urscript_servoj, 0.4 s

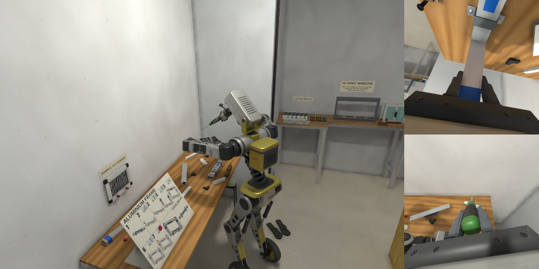R joints 81 46 -58 108 -111 66 15, 551 -112 361, 67 47 -57, 64 -75 15, 28. L joints 86 20 -104 101 -125 36 -140, 466 -95 129, 36 -62 -70, 86 51 0, 39. Torso joints 421. Base. Camera -946 1119 1061, 74 -54 -39, -61 -79 -6
servoj([1.4163, 0.7977, -1.0055, 1.8825, -1.9413, 1.1599, 0.2675]) # right
rq_move(190) # right
servoj([1.4994, 0.3520, -1.8152, 1.7679, -2.1864, 0.6270, -2.4404]) # left
rq_move(165) # left
set_torso([0.421])
set_base([0.000, 0.000, 0.0000])

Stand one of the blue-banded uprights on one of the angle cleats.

servoj([1.4166, 0.7985, -1.0046, 1.8843, -1.9416, 1.1597, 0.2686]) # right
rq_move(255) # right
servoj([1.4986, 0.3476, -1.8185, 1.7662, -2.1896, 0.6333, -2.4392]) # left
rq_move(130) # left
